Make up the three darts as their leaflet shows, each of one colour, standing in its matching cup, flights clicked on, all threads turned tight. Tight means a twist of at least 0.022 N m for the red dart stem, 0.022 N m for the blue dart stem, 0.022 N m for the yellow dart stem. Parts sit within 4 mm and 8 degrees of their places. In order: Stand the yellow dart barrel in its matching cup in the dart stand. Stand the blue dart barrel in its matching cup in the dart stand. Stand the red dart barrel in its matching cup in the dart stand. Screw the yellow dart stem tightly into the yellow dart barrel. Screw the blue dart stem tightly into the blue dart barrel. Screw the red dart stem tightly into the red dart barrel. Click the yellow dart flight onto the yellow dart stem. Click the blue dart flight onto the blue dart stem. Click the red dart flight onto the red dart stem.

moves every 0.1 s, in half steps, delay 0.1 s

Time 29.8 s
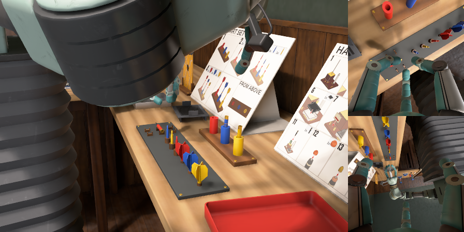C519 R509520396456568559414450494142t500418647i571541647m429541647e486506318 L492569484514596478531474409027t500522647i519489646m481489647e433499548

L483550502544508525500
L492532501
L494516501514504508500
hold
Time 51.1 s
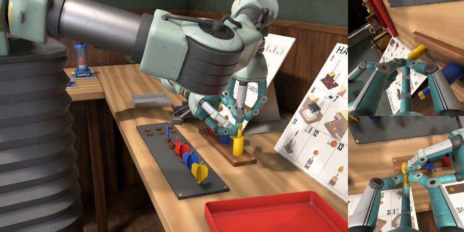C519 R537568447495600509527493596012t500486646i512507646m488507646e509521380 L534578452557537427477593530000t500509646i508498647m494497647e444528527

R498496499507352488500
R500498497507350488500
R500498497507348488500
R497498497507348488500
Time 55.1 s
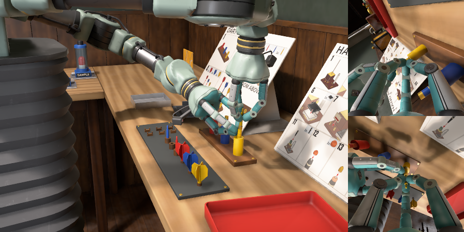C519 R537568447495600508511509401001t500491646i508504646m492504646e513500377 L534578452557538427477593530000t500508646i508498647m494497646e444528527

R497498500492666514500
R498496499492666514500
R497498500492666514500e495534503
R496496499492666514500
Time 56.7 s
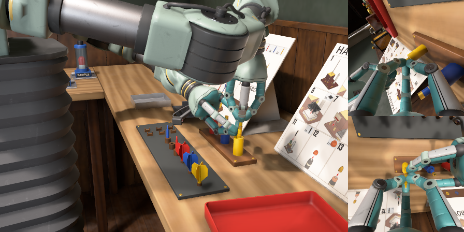C519 R537568447495600508532494594001t500491646i507504646m492504646e510519379 L534578452557538427477593530000t500508646i508498647m494497646e444528527

R497496500499550504500t500499500i501500500m499500500
R498496499500506500500t500498500i502501500m498501500
Rt500497500i503502500m498501500
R498498499t500497500m498501500
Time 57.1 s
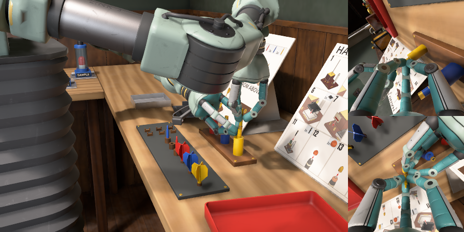C519 R537568447495599509570497571005t500489646i509505646m490505647e509521380 L534578452557538427477593530000t500508646i508498647m494497646e444528527

Rt500499500
R498498499500498500500t500499500i502501500m498501500
Rm499501500
Rt500499500m499501500
R498498499500496500500
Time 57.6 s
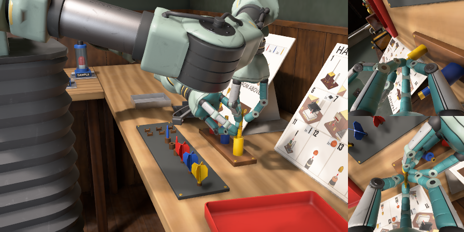C519 R538568447495600508568497573011t500487646i512507646m488506647e509521380 L534578452557538427477593530000t500508646i508498647m494497646e444528527

R498498499503460497500t500499501
R498498499505412491500
R497496497507372488500m500501500
R497496497508350486500
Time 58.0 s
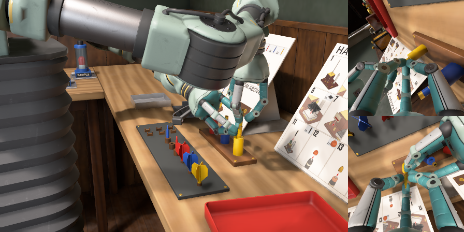C519 R538568447495600508548495588012t500486647i512507646m488507647e509520380 L534578452557538427477593530000t500508646i508498647m494497646e444528527

R497496497507342488500
R498498499508338486500e507470501
R498498499508338486500
R498498499508336486500
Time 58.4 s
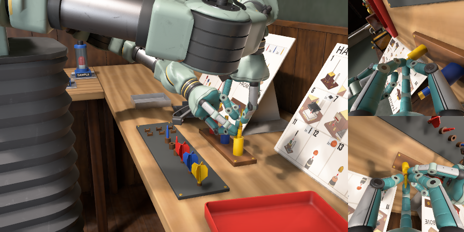C519 R537568447495599509466490593012t500486647i512507646m488507647e511515378 L534578452557538427477593530000t500508646i508498647m494497646e444528527

R498498499507338485500
R498496499507338485500
R498496499508338486500
R498496499508336486500
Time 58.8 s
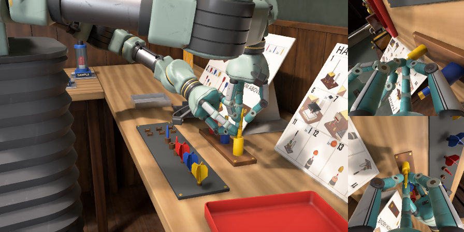C519 R537568447495600508406493533012t500486647i512507646m488507647e512510377 L534578452557538427477593530000t500509646i508498647m494497646e444528526

R498498499508336486500
R498498499508336486500
R498498499508338486500
R498496499508338486500e502480507
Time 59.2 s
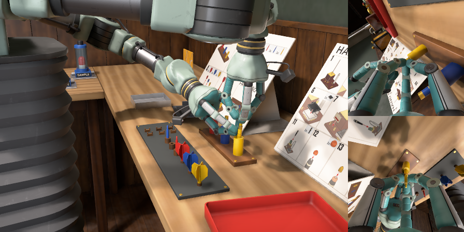C519 R537568447495600508415500448012t500486647i512507646m488507647e512505377 L534578452557538427477593530000t500508646i508498647m494497646e444528526

R497498497508338486500
R497496497508336486500
R498498499510336485500
R498496499510336485500
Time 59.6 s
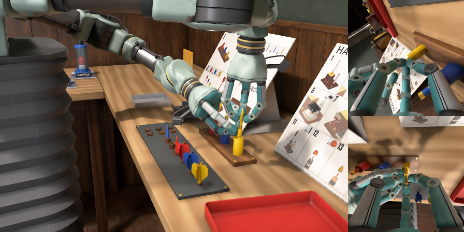C519 R537568447495600508486507401012t500486647i512507646m488507647e513501377 L534578452557538427477593530000t500508646i508498647m494497646e444528527

R498498499508338486500
R498498499507338485500
R498496499507338485500
R498498499508336486500t500503500i498499500m502498500 Lm505501498
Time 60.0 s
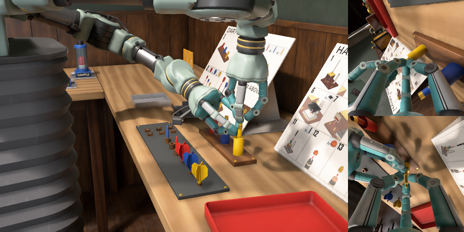C519 R537568447495600508567510427012t500486647i512507646m488507647e513497378 L534578452557538427477593530000t500508646i508498647m494497646e444528527

R498496499508336486500t500506500i496498500m504497500
R498498499508340486500m504497500
R497498500506376489500t500506500i496498500m505497500
R498498499503424493500t500501500i496498500m503499500
